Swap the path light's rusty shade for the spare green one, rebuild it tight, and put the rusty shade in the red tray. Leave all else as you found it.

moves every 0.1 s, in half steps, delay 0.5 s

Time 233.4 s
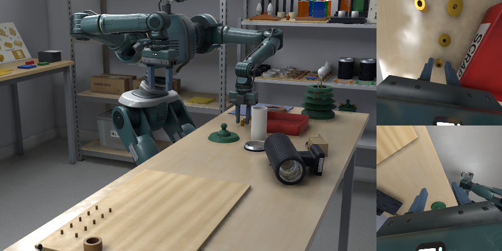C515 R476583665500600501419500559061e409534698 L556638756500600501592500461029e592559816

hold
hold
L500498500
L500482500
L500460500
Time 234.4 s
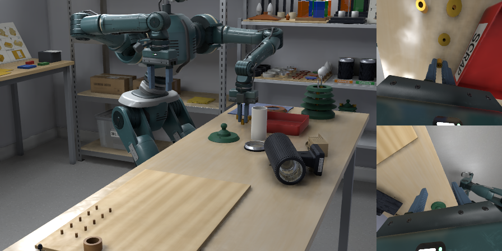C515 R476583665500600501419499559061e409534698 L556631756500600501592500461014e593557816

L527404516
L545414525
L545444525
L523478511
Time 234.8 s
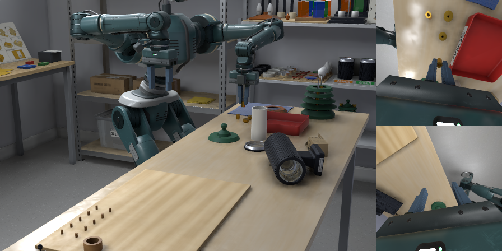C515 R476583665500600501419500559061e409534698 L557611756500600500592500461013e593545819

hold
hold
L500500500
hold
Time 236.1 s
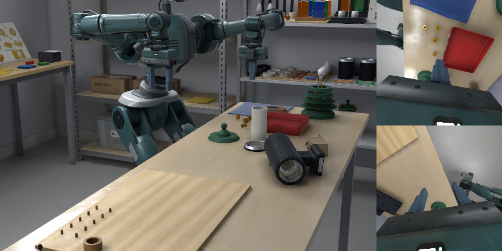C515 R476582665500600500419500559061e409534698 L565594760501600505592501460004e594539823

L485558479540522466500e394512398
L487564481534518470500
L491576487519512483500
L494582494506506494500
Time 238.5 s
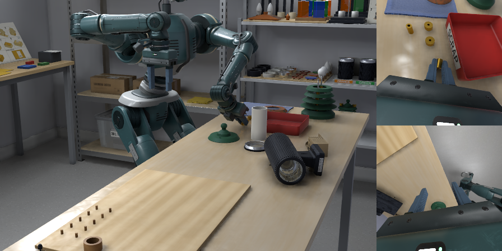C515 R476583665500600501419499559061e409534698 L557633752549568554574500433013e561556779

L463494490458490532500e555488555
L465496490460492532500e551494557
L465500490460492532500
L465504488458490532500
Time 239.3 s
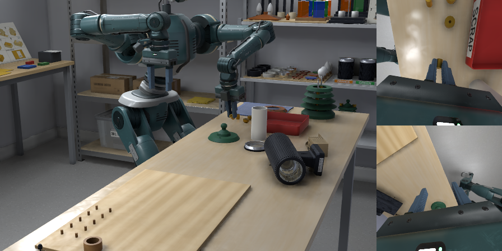C515 R476583665500600501419499559061e409535698 L543629748507599510581500442013e583550800

L469510488456492528500
L469510488456492526500
L476516493465494520500
L486524495477496511500
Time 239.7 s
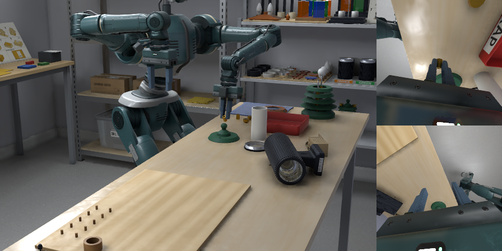C515 R476583665500600501419500559061e409534698 L535631745486596476585500448013e591558813

L494526496490498505500e495532516
L500522498e496512502
L502514500
L500506500
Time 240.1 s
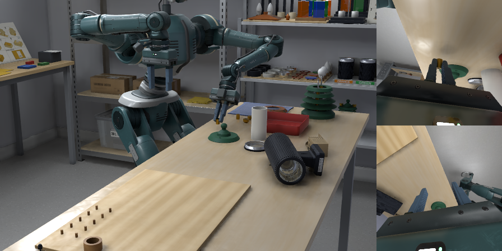C515 R476583665500600501419500559061e409534698 L528633743471579446588500453013e594572826

hold
hold
L500502500500500500515
L500500500
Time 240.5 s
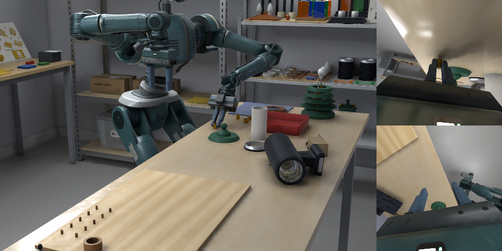C515 R476583665500600500419500559061e409534698 L527638742469574440589501454013e593577828

L500496500
L500492500
L500478500
L500462500504500498500
L502460502517498491500
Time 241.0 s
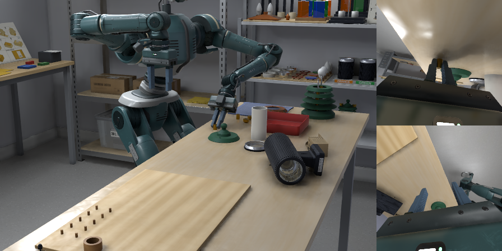C515 R476583665500600501419499559061e409534698 L527638742469573440589500454027e593577828

L502466504529496484500
L502480504539496480500
L502490504545496479500
L500496502547496477500
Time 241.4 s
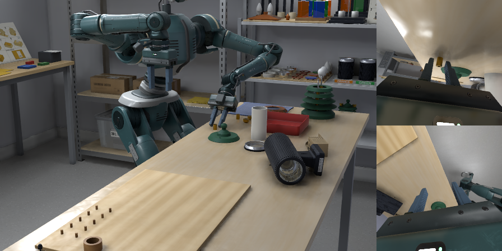C515 R476583665500600501419499559061e409534698 L527635742469574440589501454028e594574827

L498496498547496477500e451454411
L496500496547496479500
L496502496543494480500
L496500496527496488500
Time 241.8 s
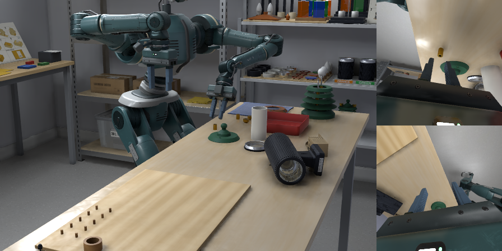C515 R476583665500600500419499559061e409534698 L528628743482591463590500457028e591561813

hold
hold
hold
hold
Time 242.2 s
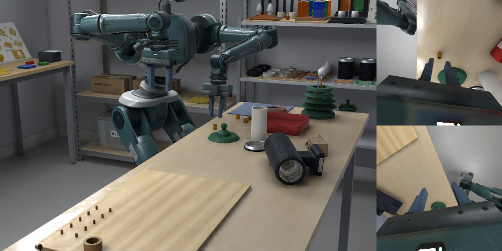C515 R476583665500600500419499559061e409534698 L527628742499600497592500461028e579554795

L500520500
L502536498
L502534498
L500526498
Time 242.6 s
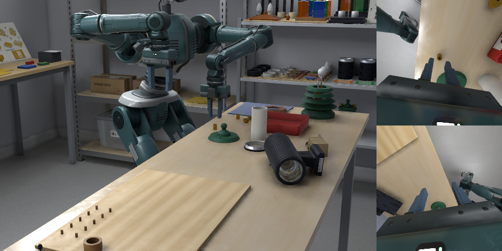C515 R476583665500600500419499559061e409534698 L527628742500600501592500461028e577553793

L500524500
L500520500
L500512500
hold
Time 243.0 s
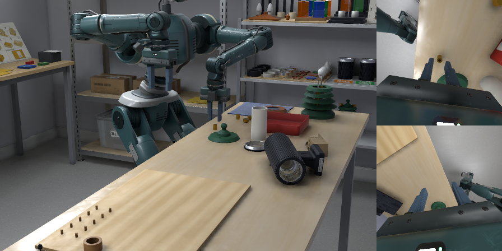C515 R476583665500600501419499559061e409534698 L527633742500600501592500461028e577557792

hold
hold
hold
hold
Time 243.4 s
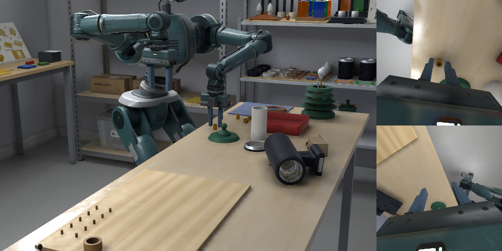C515 R476583665500600501419499559061e409534698 L527638742500600501592500461028e577559792

L502500500
hold
hold
hold
L500500500500500500472
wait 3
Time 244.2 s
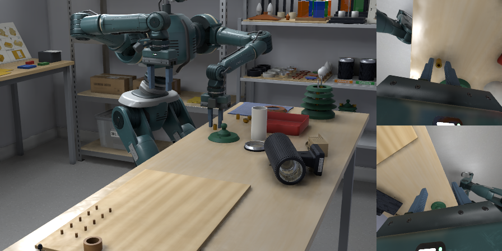C515 R476583665500600501419499559061e409534698 L528638742500600501592500461028e577559792

hold
hold
L500488500
L500470500e502474500
L500442502
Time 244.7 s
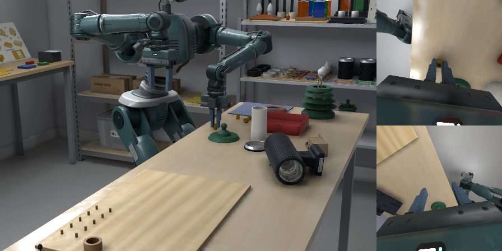C515 R476583665500600501419499559061e409534698 L528638742500600501592500461013e577559792

L500414502
L502396500502500500500
L502392502
L512394507e509440521
L525398513
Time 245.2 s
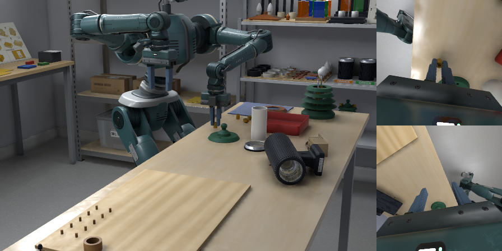C515 R476583665500600501419499559061e409535698 L528631742500600500592500461013e577555793

L545410523
L564428534
L578448543
L587468547e541488581
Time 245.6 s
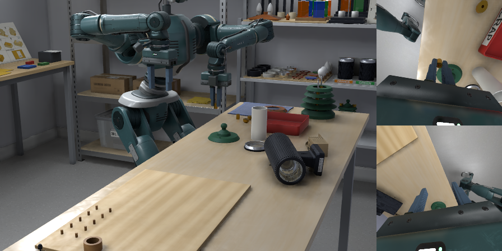C515 R476583665500600501419499559061e409534698 L528610742500600501592500461013e579542796

L597484550
L597496548
L597500550
L595500550
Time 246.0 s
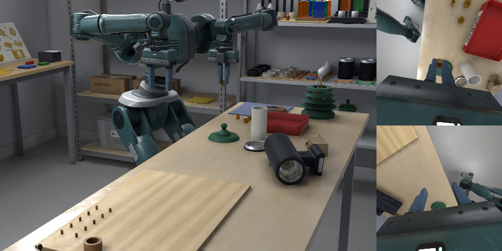C515 R476583665500600501419499559061e409534698 L542590750500600501592501461013e586535809

L595500550e517510581
L595500548e512508577
L597498548498500498500e506508570
L597500550
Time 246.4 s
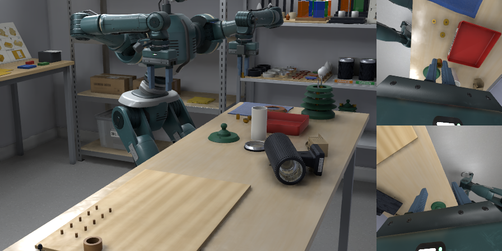C515 R476583665500600501419499559061e409534698 L561588760500600501592501462013e595537828

L597500550
L597500550
L597498550
L595500548
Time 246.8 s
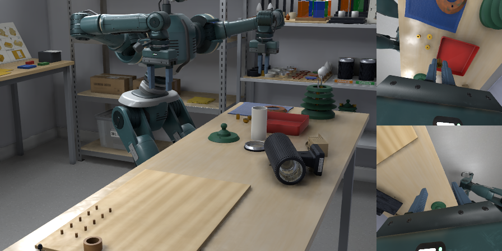C515 R476583665500600501419500559061e409534698 L582588771500600501592501461013e597540845

L595500548e496502526
L597500550e497500520
L599498550e497502514
L597500550e498502508
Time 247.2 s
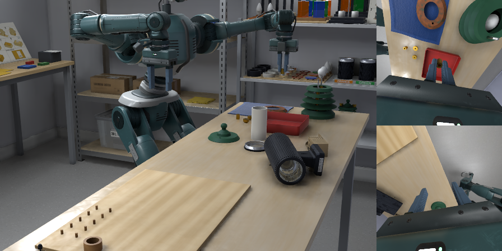C515 R476583665500600501419499559061e409534698 L604588783500600501592501462013e597543857

L591506547
L582520541500502498500
L557522527
L525512511500500498500
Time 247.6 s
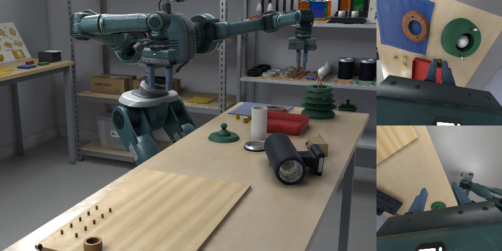C515 R476583665500600500419500559061e409534698 L628588796499600501592501462013e597544861

hold
hold
hold
hold
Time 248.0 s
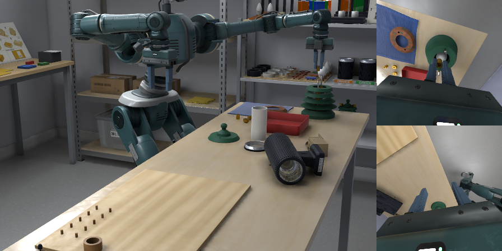C515 R476583665500600500419500559061e409534698 L644591805499600501592501461013e597545860

L498508498
L496516496
L498516498
L500514500
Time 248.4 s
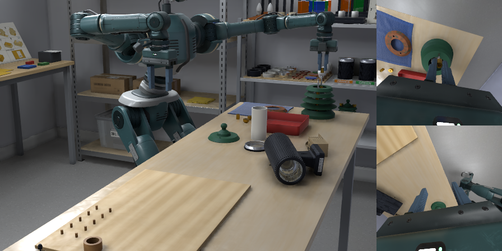C515 R476583665500600501419499559061e409534698 L646592805500600501592500461013e597545860

L500514500
L500512500
L500506500
L500502500
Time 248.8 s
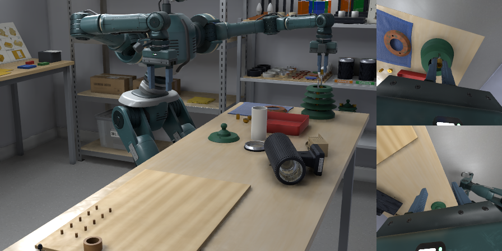C515 R476583665500600501419499559061e409534698 L646594805500600501592500461013e597546860

hold
hold
L502508498502500506500
L504516496505500512500
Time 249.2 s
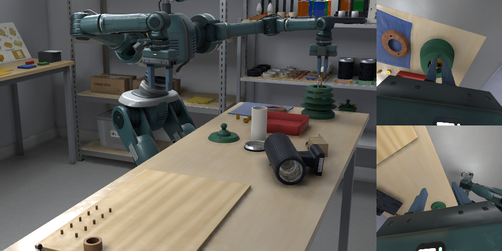C515 R476583665500600501419499559061e409534698 L646597805500600501592500461013e597547861

L504518498
L504518498500500500500
L502518500496500492500
L500518500495500488500
L498516500
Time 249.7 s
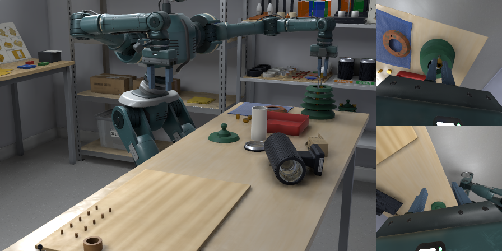C515 R476583665500600500419500559061e409534698 L646598805495600503592506461013e598548857

L498512500498500498500
L500514500
L500514500
L500508500
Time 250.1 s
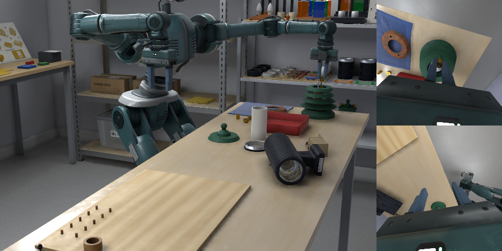C515 R476583665500600501419499559061e409534698 L646602805499600502592502461013e598549860

hold
hold
L500500500500500500515
hold
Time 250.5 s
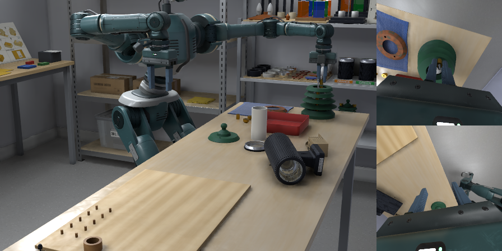C515 R476583665500600501419499559061e409534698 L646605805500600501592500461013e598551861

L500496500
L500490500
L500470500e498482500
L494450500
L466446492500508500500
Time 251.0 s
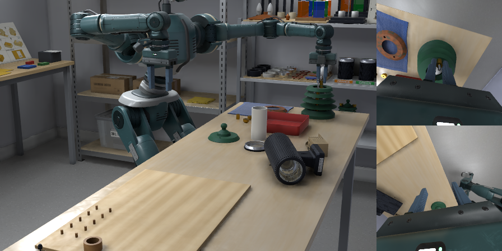C515 R476583665500600501419499559061e409534698 L646605805500600501592500461024e597551861

L435456486500516500500
L411474483500518500500
L399492478500516500500
L393500476500516502500
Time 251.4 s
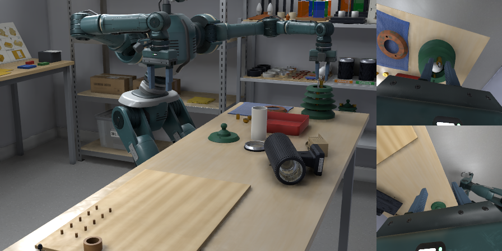C515 R476583665500600501419499559061e409534698 L645599805500600501592500461028e597548861

L391502476502518502500
L391502476502518502500e498490504
L391502476500518502500e500490494
L391500476500516502500e503492486
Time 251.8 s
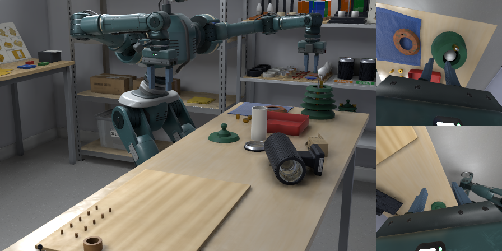C515 R476583665500600501419499559061e409534698 L627593800501600501587499450028e596546867

L391502476500516502500
L391502476500518502500
L393504476500518502500
L395512476500518502500
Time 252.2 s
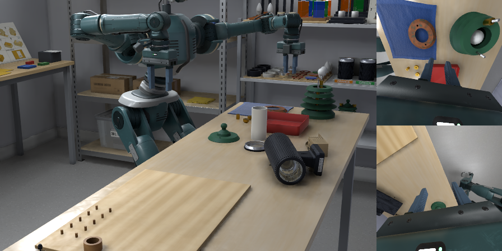C515 R476583665500600501419499559061e409534698 L603593795501600501579500438028e595545868

L397524476500520502500
L407546479500522502500
L421568481500522502500e504512434
L443588487500522500500
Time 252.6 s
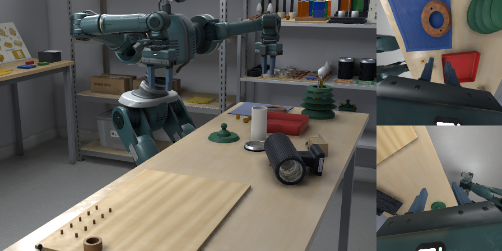C515 R476583665500600501419499559061e409534698 L577593788501600501569500427028e597544861

L462600492500522500500
L482606495500516502500
L494598498500512502500
L498562500
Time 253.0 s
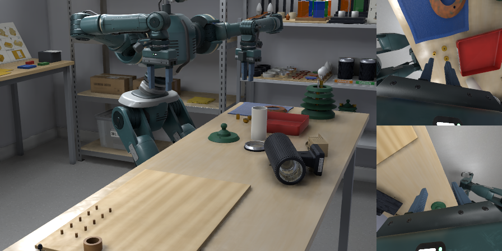C515 R476583665500600500419500559061e409534698 L559603784501600501558500418028e598545847

L500518500
hold
hold
L500518500
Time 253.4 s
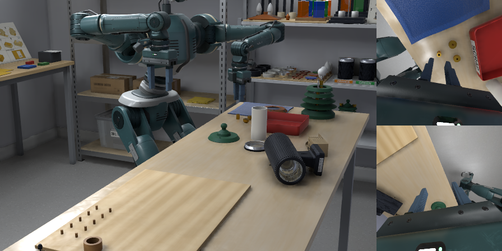C515 R476583665500600501419499559061e409534698 L554627783500600502546501411028e599556840

L500536498
L500536498
L500526498
L500522500e500502496
L500520500e500506498
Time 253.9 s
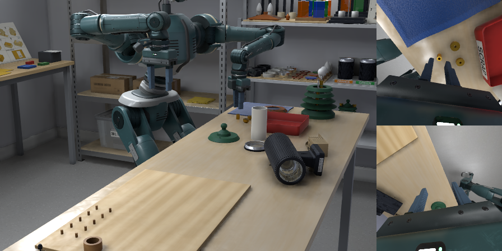C515 R476583665500600501419500559061e409534698 L554628783501600501546501411028e599558839

L500512500e500506500
hold
L500500500
hold
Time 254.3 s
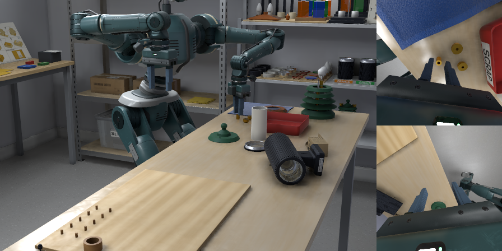C515 R476583665500600501419499559061e409534698 L554636783500600501546501411028e598561838

L500500500500500500472
hold
hold
hold
